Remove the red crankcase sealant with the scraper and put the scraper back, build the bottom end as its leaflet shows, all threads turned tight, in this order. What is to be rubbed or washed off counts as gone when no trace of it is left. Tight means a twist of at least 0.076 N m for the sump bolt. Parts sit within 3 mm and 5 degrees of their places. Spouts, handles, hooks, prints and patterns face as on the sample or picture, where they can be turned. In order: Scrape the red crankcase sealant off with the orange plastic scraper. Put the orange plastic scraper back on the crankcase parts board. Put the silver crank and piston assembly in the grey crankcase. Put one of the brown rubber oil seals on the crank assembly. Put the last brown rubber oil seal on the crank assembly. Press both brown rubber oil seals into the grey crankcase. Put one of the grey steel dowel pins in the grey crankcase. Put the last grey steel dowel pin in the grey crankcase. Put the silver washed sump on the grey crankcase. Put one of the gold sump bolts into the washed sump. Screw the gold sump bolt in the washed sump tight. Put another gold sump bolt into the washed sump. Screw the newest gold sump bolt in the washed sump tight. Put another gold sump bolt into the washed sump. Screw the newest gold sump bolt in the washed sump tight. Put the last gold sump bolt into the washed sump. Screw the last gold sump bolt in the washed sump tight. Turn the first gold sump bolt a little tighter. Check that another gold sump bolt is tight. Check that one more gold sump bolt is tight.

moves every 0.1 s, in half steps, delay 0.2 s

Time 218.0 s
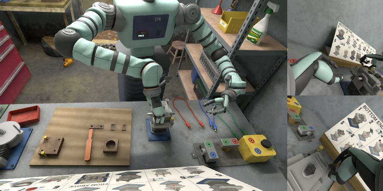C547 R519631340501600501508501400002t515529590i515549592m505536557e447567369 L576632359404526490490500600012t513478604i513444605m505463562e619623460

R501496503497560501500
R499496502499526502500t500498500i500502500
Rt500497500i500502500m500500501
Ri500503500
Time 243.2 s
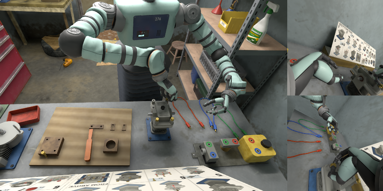C547 R532631368499600501553501415002t516528591i516548593m505537553e449567369 L576632359404526490490500600012t513478604i513444605m505463562e619623460

R497496505497596501500t500503499i500496498
R498494503499580502500t499500500i500501500
R498494503499524502500t500499500
R499496502499458502500t500498500i500502500
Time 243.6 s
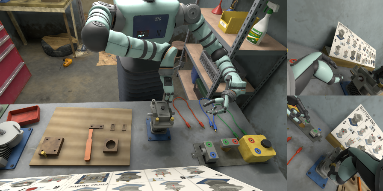C547 R532631368500600501485501401003t516528591i516549593m505537553e468559372 L576632359404526490490500600012t513478604i513444605m505463562e619623460

R496498500500414500500t500497499i500502499
R496498500501392498500t500496499i500504499
R497498501501384498500t500498500e393544495
R500498500501384498500i500503500
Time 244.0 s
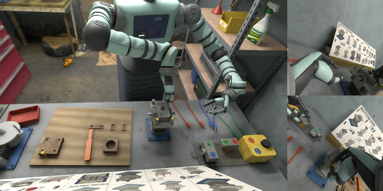C547 R532630368499600501538501407007t516525590i516552592m505537553e453567369 L576632359404526490490500600012t513478604i513444605m505463562e619623460

R502496501499388497500m500499503
R502496501499394497500t499500500i499501500m500499506
R502496501501398498500m500499506
R503494499501400498500i499500499m500500505e497536501
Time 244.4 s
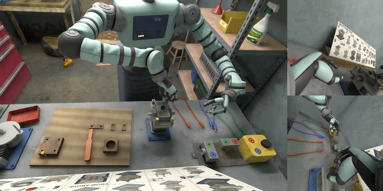C547 R532631368499600500594501467009t516524591i516555592m505536556e439570370 L576632359404526490490500600012t513478604i513444605m505463562e619624460

R502494501501404498500t500503500i500496499m500500504
R501498503503410499500t500505500i500494500
R501498503501430498500i500495500
R501496503501492498500i501495500
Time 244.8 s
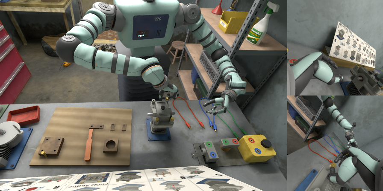C547 R532630368499600499595501530007t515525590i515553592m505536561e441578370 L576632359404526490490500600012t513478604i513444605m505463562e619623460

R496496503500554500500t499498500i500499500
R495496502497588501500t500501498i501496498
R495498502498598499500t500505497i501493496m500500498e480456503
R496498503500600500500t501508496i502490494m500500497
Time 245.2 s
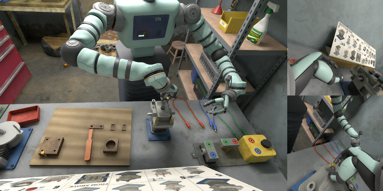C547 R532630368499600500599501513003t515527590i515550592m505536562e439574370 L576632359404526490490500600012t513478604i513444605m505463562e619623460

R496498503500602500500
R496498503498606499500t501508497i502489494m500500497
R495498504498612499500m500500497
R497496505498616499500
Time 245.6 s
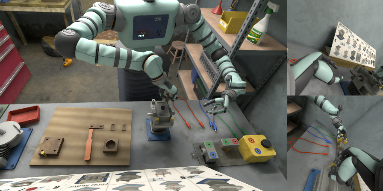C547 R532631368499600501580502440001t515529589i516549592m505536559e442569370 L576632359404526490490500600012t513478604i513444605m505463562e619623460

R498498503497618501500m500500497
R498498503497610501500t500504498i501494497m500500499
R498496503497596501500t500501500i500501500m500500501
R498496503497568501500t500499500m500500502
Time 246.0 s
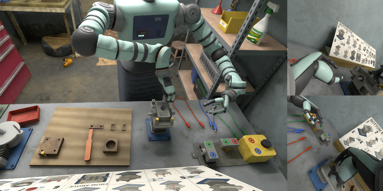C547 R532631368500600501506501400001t515529590i515549592m505536556e462562370 L576632359404526490490500600012t513478604i513444605m505463562e619623460

R498496503497530501500t500498500i500502500
R497498501499508502500t501497500i500502500
Rt500497500i499503500
R497496501
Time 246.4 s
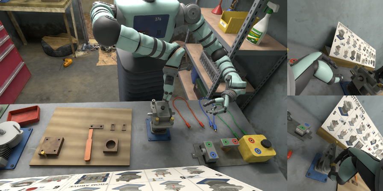C547 R532631368500600500475500403004t515527590i515551592m505536557e471558373 L576632359404526490490500600012t513478604i513444605m505463562e619623460

R497496501500480500500i500503499m500500501
R497496501500448500500i500501499m500500503
R497498501501418498500m500500504
R497498501501396498500t500500501
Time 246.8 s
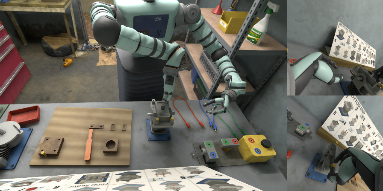C547 R532630368500600500487500401008t515525590i515554592m505536558e467560371 L577632359404526490490500600012t513478604i513444605m505463562e619623460

R496498500500386500500
R498498499500384500500m500500501
R500498500501386498500
R502496501502390497500
